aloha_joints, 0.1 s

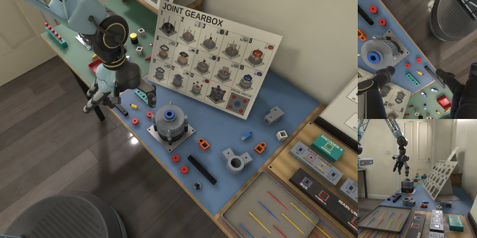R joints 22 28 8 122 -7 31 -135, 580 -145 146, 0 0 -100, -59 81 0, 104, tips 0 -69 176, 30 125 157, 0 58 178, -30 124 157. Torso joints 535. Camera 331 -525 746, 41 31 -86, 58 -82 -2
[0.381, 0.481, 0.131, 2.129, -0.127, 0.538, -2.355, 0.68, 0.000, -0.069, 0.176, 0.030, 0.125, 0.157, 0.000, 0.058, 0.178, -0.030, 0.124, 0.157, 0.535]

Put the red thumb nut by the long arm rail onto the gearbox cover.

[0.358, 0.539, 0.131, 2.128, -0.153, 0.487, -2.404, 0.57, 0.000, -0.060, 0.176, 0.030, 0.125, 0.157, 0.000, 0.047, 0.178, -0.030, 0.125, 0.157, 0.535]
